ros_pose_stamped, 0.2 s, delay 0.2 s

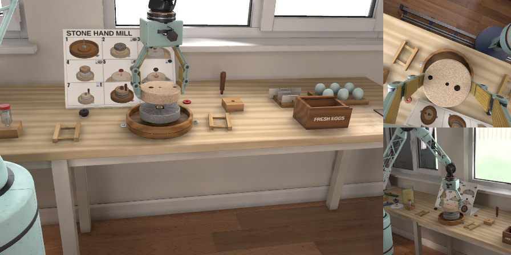R 464 -478 124, 0 1 -100, -24 97 1, 139. Base. Camera -761 -343 586, 88 -18 -43, -18 -98 4
pose: {position: {x: 0.4636, y: -0.4777, z: 0.1238}, orientation: {x: 0.120, y: -0.993, z: -0.006, w: 0.001}}
gripper: {position: 0.1391}
base: {forward: 0.0000, left: 0.0000, turn_left: 0.000}

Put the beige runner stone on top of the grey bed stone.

pose: {position: {x: 0.4639, y: -0.4780, z: 0.1174}, orientation: {x: 0.120, y: -0.993, z: -0.006, w: 0.000}}
gripper: {position: 0.1294}
base: {forward: 0.0000, left: -0.0001, turn_left: 0.000}
